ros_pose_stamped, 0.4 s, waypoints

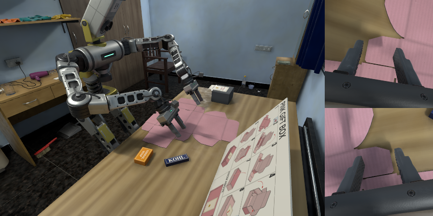R 601 -150 48, 57 6 -82, -2 -100 -8, 50. L 600 160 49, 57 -8 -82, -1 -100 8, 50. Base. Camera 835 -734 528, -42 76 -49, 89 45 -6
right_pose: {position: {x: 0.6009, y: -0.1496, z: 0.0477}, orientation: {x: -0.953, y: 0.022, z: -0.301, w: 0.038}}
right_gripper: {position: 0.0501}
left_pose: {position: {x: 0.6000, y: 0.1597, z: 0.0488}, orientation: {x: 0.954, y: 0.006, z: 0.296, w: 0.042}}
left_gripper: {position: 0.0499}
base: {forward: 0.0000, left: 0.0000, turn_left: 0.000}

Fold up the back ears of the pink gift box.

right_pose: {position: {x: 0.6010, y: -0.1499, z: 0.0482}, orientation: {x: -0.952, y: 0.022, z: -0.303, w: 0.038}}
left_pose: {position: {x: 0.6043, y: 0.1591, z: 0.0477}, orientation: {x: 0.953, y: 0.006, z: 0.300, w: 0.042}}
